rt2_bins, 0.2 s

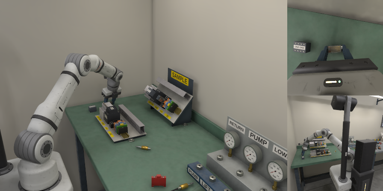R 542 523 904, -9 37 -93, 97 25 1, 46. Base. Camera 24 -1026 1595, 41 84 -37, 90 -44 -1

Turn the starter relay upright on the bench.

0 128 128 123 128 128 128 177 128 128 128
